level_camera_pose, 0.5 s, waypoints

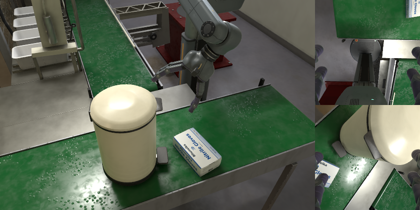R 66 609 752, -56 83 -2, -78 -52 36, 151, tips 22 -87 176, 22 87 176, -22 87 176, -22 -87 176. L 474 308 1109, 0 100 0, -93 0 -36, 151, tips 22 88 176, 22 -88 176, -22 -88 176, -22 88 176. Camera 1864, 0 67 74, 100 0 0
R517652438444583498422448536151t500500500i500500500m500500500r500500500 L619577527500600500407500464151t500500500i500500500m500500500r500500500

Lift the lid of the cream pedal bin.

R516653436444583495421448533151
